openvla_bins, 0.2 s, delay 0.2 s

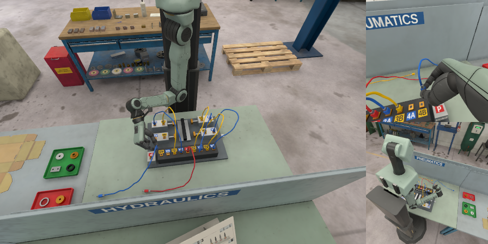R -162 141 979, 61 64 47, -34 74 -58, 0, tips 22 43 148, 22 69 150, 8 54 76, -14 51 67. Base. Camera 1033, -1 -62 -79

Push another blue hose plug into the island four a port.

140 137 141 126 130 120 0 128 128 128 128 128 128 128 128 128 128 128 128 128 128 128
